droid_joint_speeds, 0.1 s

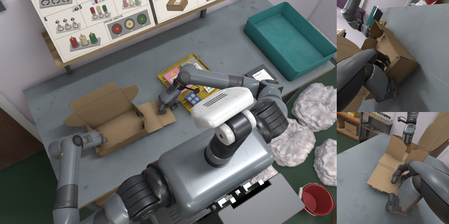R joints 24 49 -44 104 93 -63 -46, 434 -91 26, -24 14 -96, 9 99 12, 13, tips 18 26 108, 26 67 109, 6 44 75, -13 40 67. L joints -6 58 -12 113 90 -60 -85, 448 275 36, 30 -8 -95, 5 100 -6, 4, tips 18 -32 108, 25 -55 106, 6 -51 69, -14 -43 56. Torso joints 657. Base. Camera -57 227 1189, 37 -24 -90, -50 -87 3

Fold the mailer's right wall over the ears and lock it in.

[0.01, -0.10, -0.06, -0.19, -0.02, -0.01, -0.22, 0.86, 0.000, 0.000, 0.000, 0.000, 0.000, 0.000, 0.000, 0.000, 0.000, 0.000, 0.000, 0.000, 0.01, 0.00, 0.00, -0.01, 0.00, 0.00, 0.00, 1.00, 0.000, 0.000, 0.000, 0.000, 0.000, 0.000, 0.000, 0.000, 0.000, 0.000, 0.000, 0.000, 0.000, 0.000, 0.000, 0.00]
